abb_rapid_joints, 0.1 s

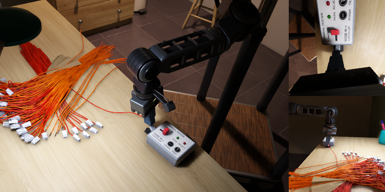R joints -115 70 88 76 -67 -97 68, 393 599 43, -17 -7 -98, 46 88 -14, 1. Torso joints 303. Camera 388 1179 697, 4 -72 -69, -98 -15 10
MoveAbsJ [-115.4,70.0,88.2,75.9,-67.1,-96.9,67.6], vmax, fine, tool0;
g_MoveTo 0.7;
Set_torso [303.4];

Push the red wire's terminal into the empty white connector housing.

MoveAbsJ [-115.4,70.1,88.2,75.8,-67.1,-96.9,67.6], vmax, fine, tool0;
g_MoveTo 0.0;
